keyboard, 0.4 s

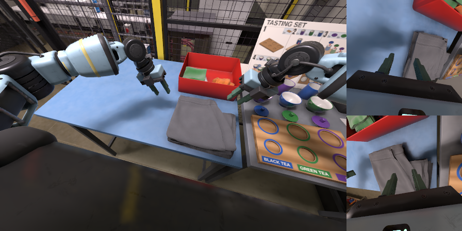R 254 346 328, -31 93 21, 91 35 -20, 40. L -53 383 415, 40 92 -2, 89 -39 -24, 53. Base. Head 14 54. Camera 504, 0 81 58, 100 0 0

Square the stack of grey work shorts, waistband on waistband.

L> a36 r20 s20 i3 j3 z7
